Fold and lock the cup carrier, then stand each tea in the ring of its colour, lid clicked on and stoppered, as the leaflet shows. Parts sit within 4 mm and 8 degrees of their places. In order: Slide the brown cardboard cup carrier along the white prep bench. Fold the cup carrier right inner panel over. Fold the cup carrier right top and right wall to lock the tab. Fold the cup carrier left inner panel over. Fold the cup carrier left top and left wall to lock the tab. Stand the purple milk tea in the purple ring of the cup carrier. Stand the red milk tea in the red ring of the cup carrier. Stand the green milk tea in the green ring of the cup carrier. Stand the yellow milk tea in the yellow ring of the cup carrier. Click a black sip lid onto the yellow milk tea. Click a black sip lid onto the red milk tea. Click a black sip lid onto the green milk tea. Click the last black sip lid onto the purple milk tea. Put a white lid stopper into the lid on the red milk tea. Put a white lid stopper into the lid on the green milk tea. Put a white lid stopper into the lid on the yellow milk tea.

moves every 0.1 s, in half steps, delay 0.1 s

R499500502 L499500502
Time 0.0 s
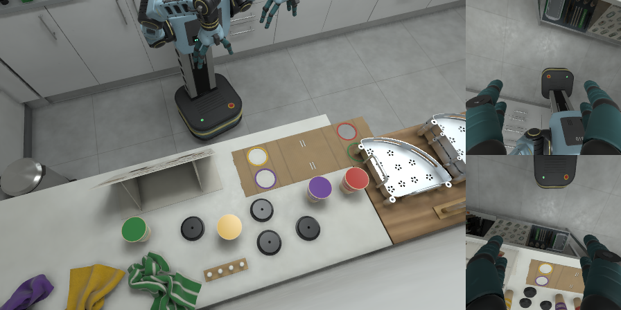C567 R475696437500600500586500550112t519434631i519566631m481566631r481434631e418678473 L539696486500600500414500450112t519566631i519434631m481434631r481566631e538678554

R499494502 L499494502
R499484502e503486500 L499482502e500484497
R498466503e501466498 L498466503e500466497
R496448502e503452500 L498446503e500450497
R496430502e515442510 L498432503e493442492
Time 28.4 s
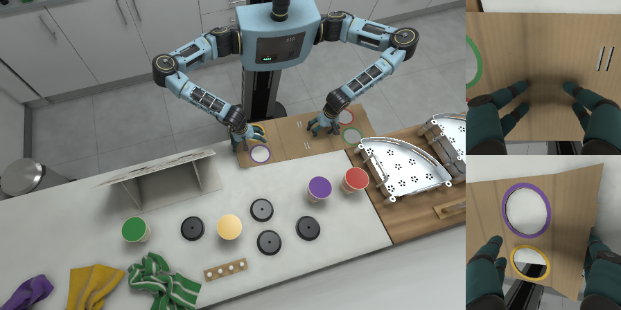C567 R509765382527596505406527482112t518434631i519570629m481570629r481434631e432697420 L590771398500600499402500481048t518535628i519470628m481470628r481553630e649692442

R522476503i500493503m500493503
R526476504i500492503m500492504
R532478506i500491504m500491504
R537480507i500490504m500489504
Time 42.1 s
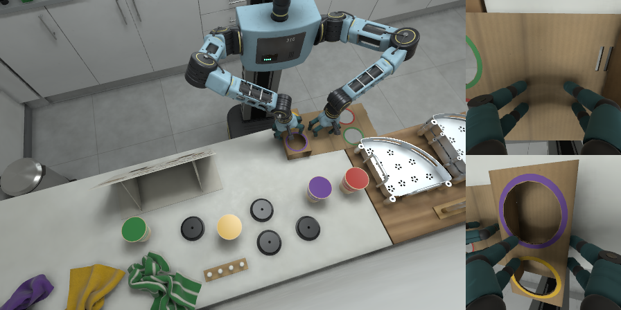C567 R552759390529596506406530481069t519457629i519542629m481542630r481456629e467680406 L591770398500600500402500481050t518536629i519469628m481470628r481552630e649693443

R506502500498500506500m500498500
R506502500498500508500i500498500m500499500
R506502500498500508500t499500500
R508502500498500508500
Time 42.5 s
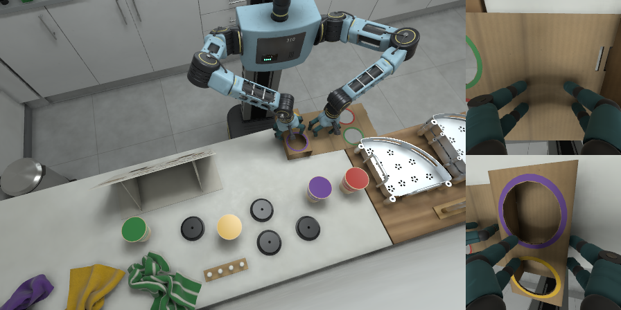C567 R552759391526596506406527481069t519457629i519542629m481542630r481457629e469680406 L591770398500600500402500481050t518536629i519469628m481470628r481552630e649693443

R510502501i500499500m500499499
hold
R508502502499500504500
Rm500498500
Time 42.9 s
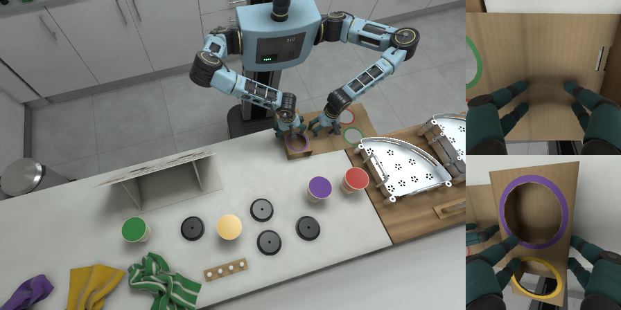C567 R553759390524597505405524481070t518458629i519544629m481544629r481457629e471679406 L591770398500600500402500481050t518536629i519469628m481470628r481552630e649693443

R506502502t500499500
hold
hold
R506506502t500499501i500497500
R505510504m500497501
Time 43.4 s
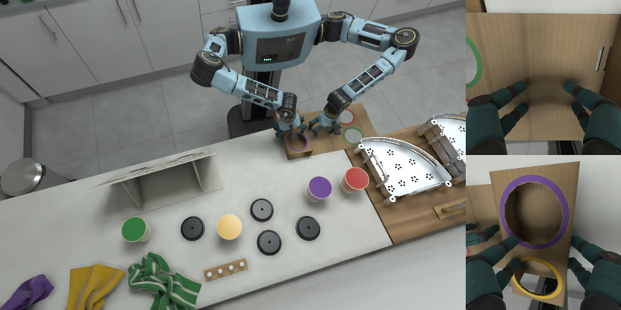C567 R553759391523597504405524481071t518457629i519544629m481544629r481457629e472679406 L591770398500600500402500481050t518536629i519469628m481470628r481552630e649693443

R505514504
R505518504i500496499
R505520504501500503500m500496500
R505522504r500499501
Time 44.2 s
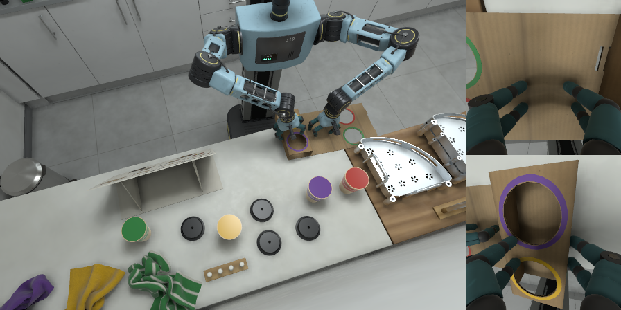C567 R553760391526597504405526481071t518456629i519543628m481543629r481456629e470680405 L591770398500600500402500481049t518535629i519470628m481469629r481552630e649693443

R505492504 L503512503
R501486503t500501500 L499510502t500501500i500499500r500487501
R496486501t500501500r500500501 L488510498i500498501r500488502
R486490498 L473510494m500498501
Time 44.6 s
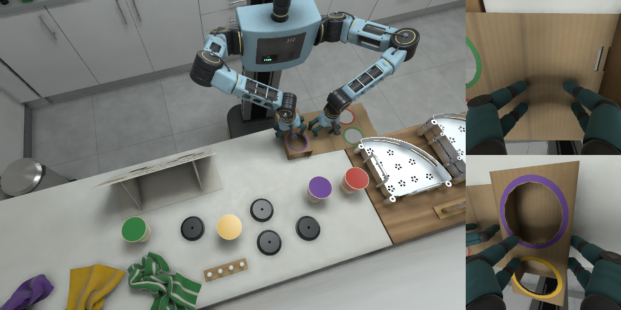C567 R553759391524597505405524481071t518457629i519544629m481544629r481457630e471678406 L591770398500600500402500481050t519535629i519469628m481468628r481551630e649693443

R464494493r500501500 L451510489i500498501r500490502
R442498484r500500499 L433512481t500507501i500489501m500489501r500495499
R423500478i500501500m500501500 L419512477i500490500r500501498
R413502475i500502500 L412512475r500508499e423496436
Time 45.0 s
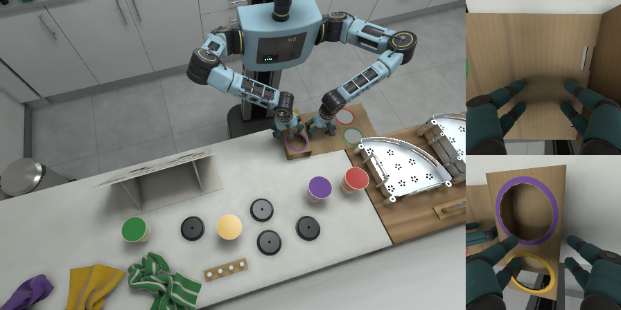C567 R548758389523597504405523481067t518457629i519540629m481541629r481457630e468678407 L584770396500600500402500481060t518539629i519463630m481463630r481533629e645692438

R412502475m500502500 L409510476t500505500i500496499r500511499e422496442
R413500477i500502500 L410510478t500505500i500498500r500509500
R413500477m500501500e433510525 L410510478t500506500r500508500
R413500477e437512527 L410510479t500506500r500507500
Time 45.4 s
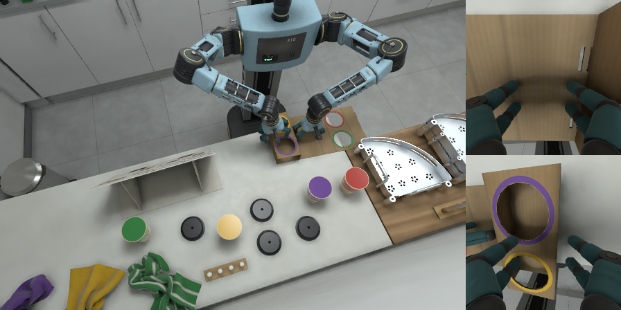C567 R535758385523597504405524481069t518457629i519542629m481542629r481457629e456680410 L571770392501600500402501481067t518540629i519457629m481458630r481542629e635691430

R413500477e439512529 L408510478t500506501
R415502478e439526527 L413510477t500506501
R424502481e445534523 L420510480
R438502483 L436506484r500500501
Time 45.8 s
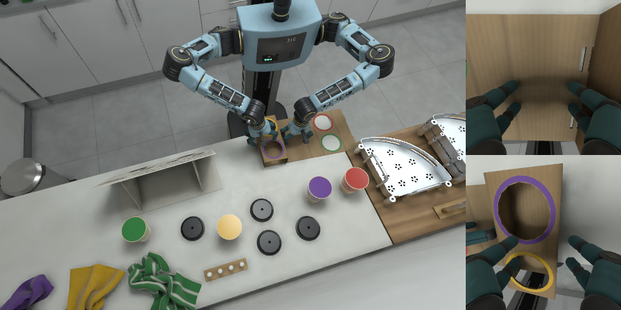C567 R522758382523597504405524481069t518457629i519543629m481542629r481457629e446682414 L558770388501600500402501480068t518541629i519457629m481457630r481547629e623692424

R459506489 L457490491502500501500t501507501r500497501
R479512493 L478470497501500503500t501513502i500495502m500494501r500502502
R492516498 L505448504500500508500t501525500i500483502m500482502r500514502
R499516502 L532432510498500512500t500519500i500478501m500477501r500520501
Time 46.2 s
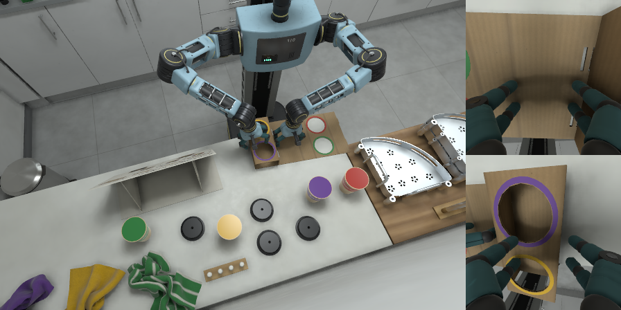C567 R515759380523597505405524481069t518457629i519543629m481542629r481457629e440686417 L551769387501600500402501480081t519551631i519454630m481455630r481547630e616693421

R503516505 L554442515498500514500t499512500m500482500
R503520505 L570462517498500514500t499503501
R503522505 L577478515498500512500t500500501i500497500r500503500
L581486517498500512500t500499500
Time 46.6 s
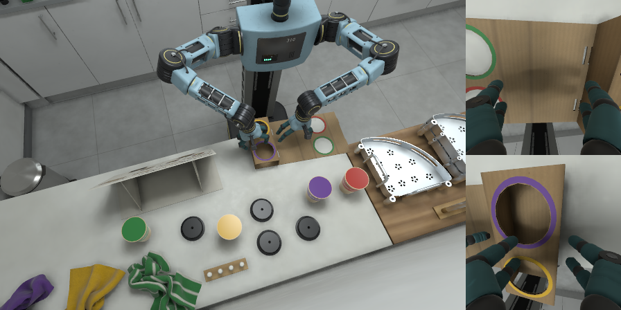C567 R515760379525597504405525481070t519457629i519543629m481542629r481456629e439687417 L558760389493600498402493480112t518567631i519434631m481434631r481566631e626690425

Rr500501501 L583490515498500512500t500499500
R503518503 L586492518498500512500
L588492519499500510500e579508564
Rr500502502 L588492519499500510500e574510567
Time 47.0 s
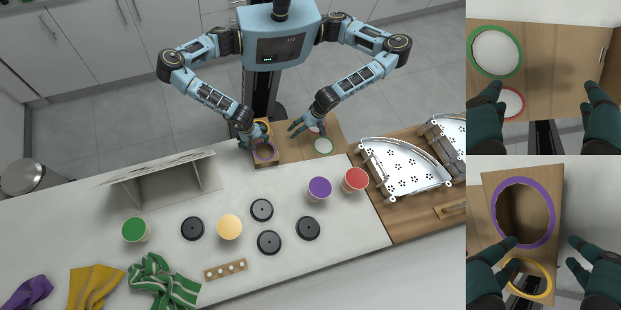C567 R515760379526596504405527481071t519456629i519543629m481542629r481456628e438688417 L571758391487599497403486481112t519566631i519434631m481434631r481566631e639691433

L586492518499500510500e569512569
Rt500502502r500503502 L583494517499500510500e562516570
L583494517499500510500e558522570
L581494517499500510500e552520570
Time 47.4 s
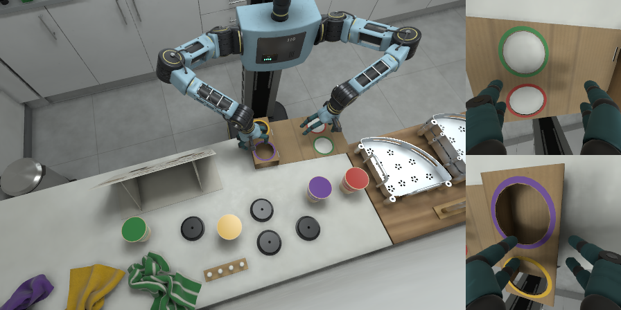C567 R515760379527596505406527481070t519456629i519543629m481542629r481456629e438688417 L584757394481598496404481481112t519566631i519434631m481434631r481566631e651693444

Rt500502501 L579494516499500510500
Rr500503501 L573496514499500510500
L553496510
hold
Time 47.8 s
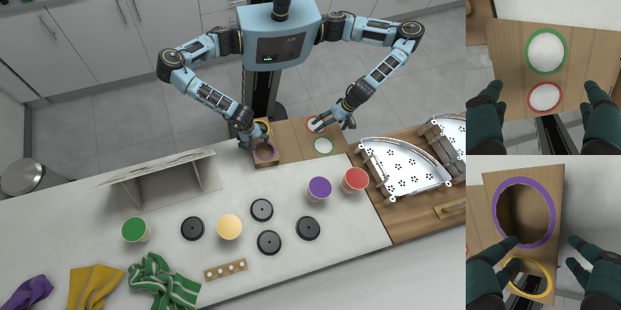C567 R515760379527596504406527481070t519457630i519543629m481542629r481456629e438688417 L595756396475597495405475481112t519566631i519434631m481434631r481566631e658696455

Rr500503501
Rr500503501 L504500501
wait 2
Rt500502500
Rr500504501
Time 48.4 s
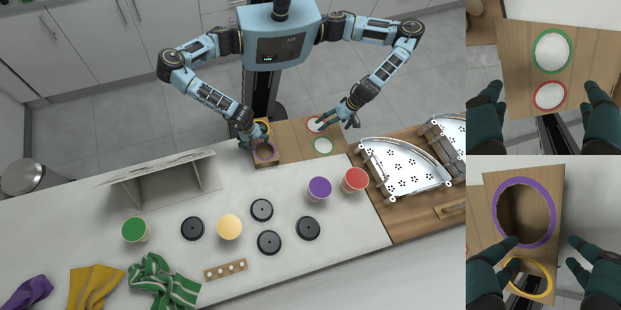C567 R515760379527596505406527481070t519457629i519543629m481542629r481457629e438688417 L598756397475597495405474481112t519566631i519434631m481434631r481566631e660697458

L503502499
L503502497
hold
hold
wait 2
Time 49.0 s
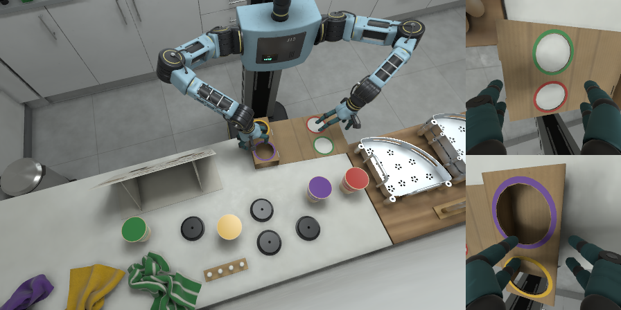C567 R515760379527596505406527481069t519457629i519543629m481542629r481457629e438688417 L598756396475597495405474481112t519566631i519434631m481434631r481566631e660697458

R503506505500502508500 L519518500498502508500
R505494506 L534536498497504516500
R513490506500502508500t500501501 L538550499495504524500
R522492509 L527550500494502527500
R522498509 L510546503495500522500
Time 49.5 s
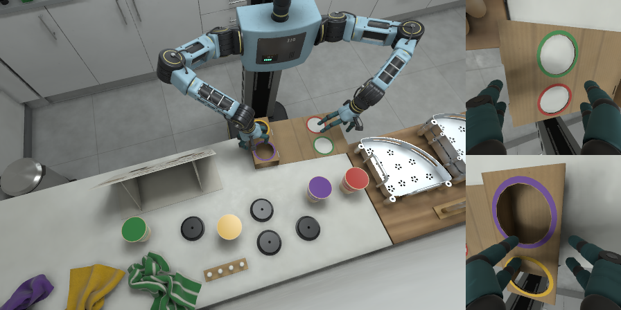C567 R515759380525597505405526482068t519458630i519543629m481542629r481459630e439687417 L602760396469595494407468483112t519566631i519434631m481434631r481566631e662700462

R517508507t500499500r500499500 L497540503
R507518504t500499499r500497499 L487528500
R501524503r500497499 L484514499
R499524502r500496499 L484500497
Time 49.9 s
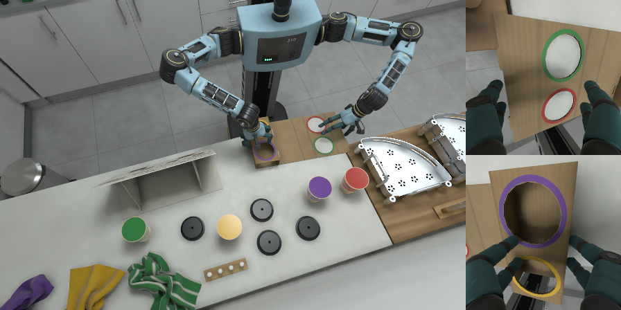C567 R518759381523597505405524482069t519458630i519543629m481543629r481460630e441686416 L602767396460591493410459483112t519566631i519434631m481434631r481566631e663704464

L488488498
Rr500497501 L488480498m500502501
L486476498500500500500i500504502m500504502
Rt500501501r500497502 L482474497501500496500i500505502m500505502
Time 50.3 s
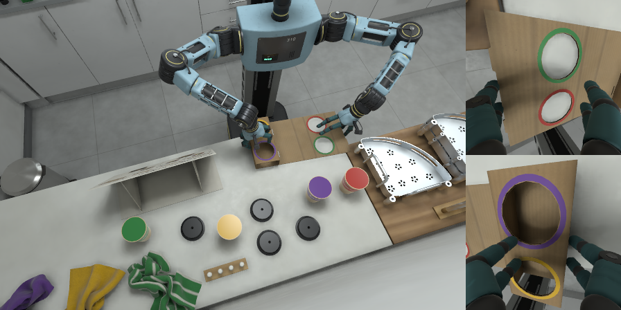C567 R518760381526597505405526482071t519456629i519543629m481543629r481458628e441687416 L601766395460591493410460484112t519566631i519430630m481430629r481566631e663704463

Rr500496502 L480476496502500494500i500507503m500507503
L476476497501500490500i500509503m500509504
L472478496501500490500i500511504m500511505
Rt500501501r500495502 L466480494502500488500i500513505m500514505e482474465
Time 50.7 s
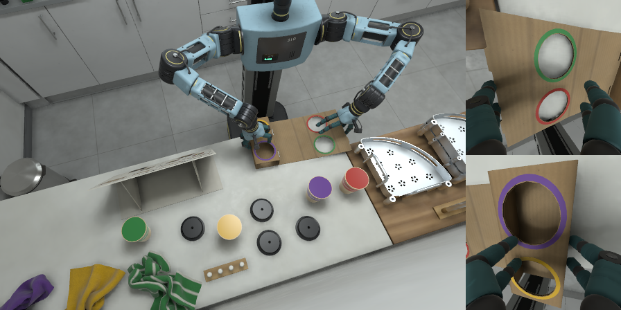C567 R518760381526596505405526482070t519457629i519543629m481543629r481459628e440687416 L599762395463593493409463483112t519566631i519427628m481427628r481566631e662702461

Rr500494502 L463482493503500490500i500516506m500516506
L456486493503500490500i500519508m500520508
Rr500493502 L452490492501502490500i500523509m500523509
Rr500492502 L444494491500502492500i500526510m500527510
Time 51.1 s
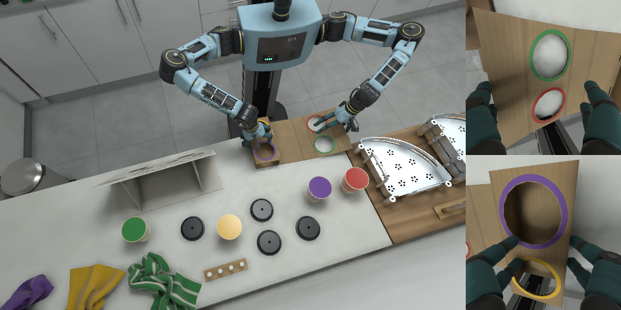C567 R518760381526596505405527482069t519458629i519544629m481543629r481460629e440687416 L596759395471595494406470482112t519566631i519422625m481422625r481566631e659698456

Rt500499501i500499500r500491502 L438496489i500530511m500530511
Rr500491502 L438500489501500496500i500525508m500525508
Rt500501500r500492502 L440504490
L442514491501500496500i500509502m500510502
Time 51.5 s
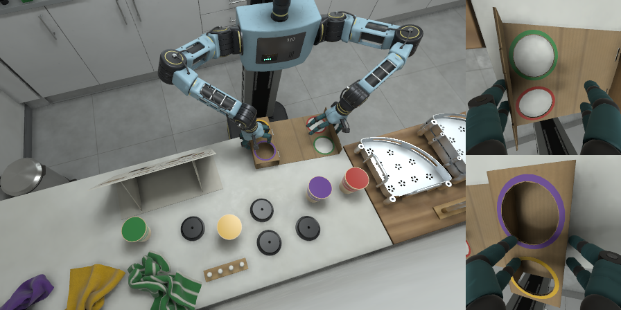C567 R518760380527596505405527482072t519455630i519543629m481543629r481457629e440688416 L588759393476597495405475483108t519566631i519443634m481443634r481566631e655695449

Rt500503500 L442524491501500496500i500504501m500505501
L450536491501500496500i500501500m500501500
L461544492499500496500i500498500m500498500
Rt500503500 L475546494i500496499m500495499
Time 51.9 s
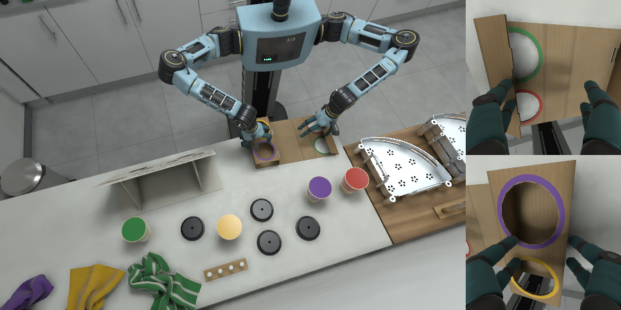C567 R518760380527596505405527482071t519456630i519543629m481543629r481457630e440688416 L579761392479598496404478483104t519566631i519446635m481447635r481566631e649695442

Rr500493501 L486542498i500495499m500494499e486506483
L496530501i500494498m500494498
Rt500503500 L502522501i500495498m500494498
L510502503i500495498m500495498
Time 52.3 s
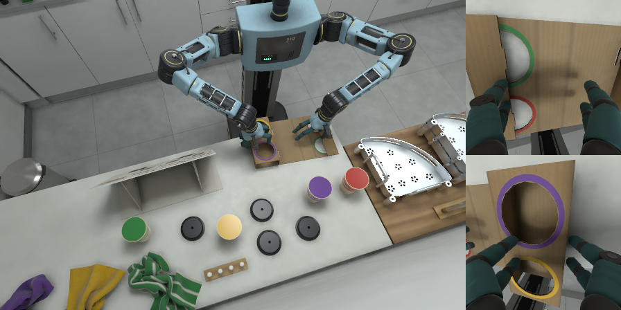C567 R517760380527596505405527482071t519456630i519543629m481543629r481457630e440687416 L575766391482598496403481483110t519566631i519440633m481440633r481566631e645695438

Rt500505500 L522480505i500495498m500494498
L537464507m500494498
L551454510t500494500i500503499m500503499r500494500
Rt500506500r500495501 L567468512499500502500t500488500i500511500m500511500r500487500
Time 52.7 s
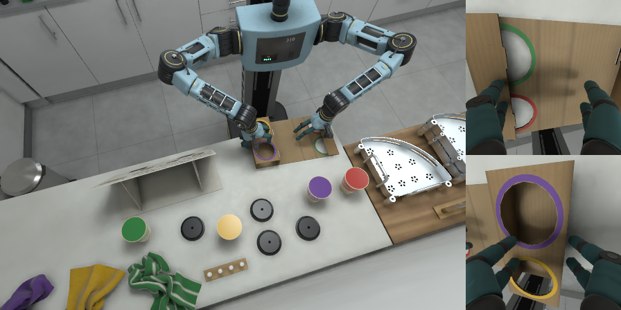C567 R518760380527596505405527482072t519455629i519543629m481543629r481455629e440687416 L577764391481598496403481483112t519566631i519435631m481435631r481566631e647694440

R503518503r500495501 L577490514501500498500t500488500i500512500m500512500
Rt500506500 L575506515503500497500t500489500i500512500m500502500r500489500
Rt500507500r500496501 L564516511502500494500t500489500i500511500m500494500r500489500
L548522508502500492500t500492499i500508499m500496500r500492499
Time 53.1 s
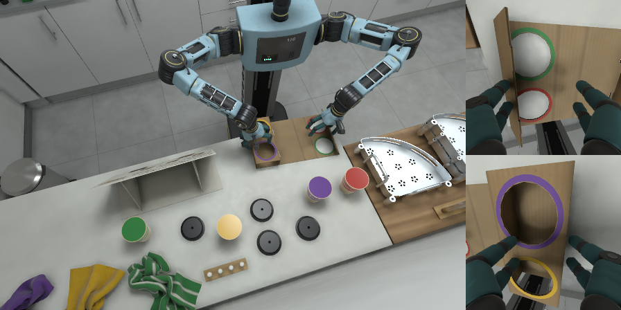C567 R518760380527596505405527482071t519456629i519543629m481543629r481456629e440687416 L588761393481598496403480483091t519553631i519446631m481444631r481554631e653695447

Rr500496501 L534528506501500490500t500492500i500514501m500520501r500485501
Rr500496501 L522532505504500489500t500478499i500535496m500547497r500465496
Rt500507500 L511534504503500490500t500498498i500503498m500501499r500498498
L502532501502500492500i500495500m500497498
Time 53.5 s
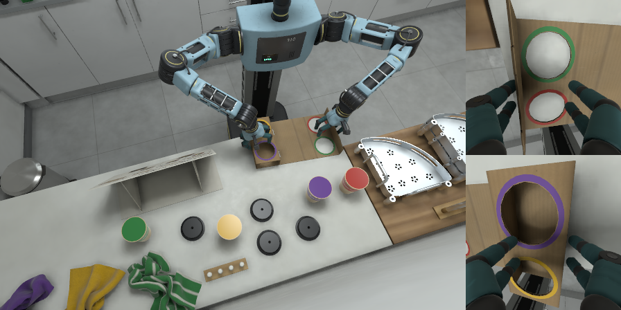C567 R518760380527596505405527482071t519456629i519543629m481543629r481456629e440687416 L594764394485599497403485483062t519540631i519461632m481457633r481537632e655696449

Rr500496501 L494528498502500494500i500486499m500489497
L494520498499500496500i500492499
Rr500497501 Li500497498m500502498
Li500500499
